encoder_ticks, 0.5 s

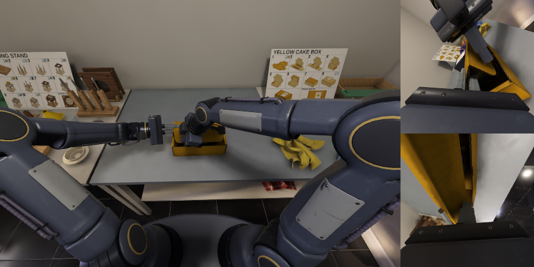R joints -37 23 -1 106 -4 36 -59, 411 68 118, 22 43 -87, -96 -4 -26, 0. L joints 25 28 14 112 68 62 -18, 465 86 128, 24 -96 -15, -53 0 -85, 7. Torso joints 382. Base. Head 0 50. Camera 49 1 592, 64 0 -77, 0 -100 0
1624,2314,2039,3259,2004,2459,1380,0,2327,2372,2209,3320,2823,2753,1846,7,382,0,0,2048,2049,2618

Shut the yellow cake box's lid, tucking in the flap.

1621,2320,2036,3294,1998,2419,1388,0,2363,2403,2224,3356,2855,2753,1644,0,382,0,0,2048,2048,2618
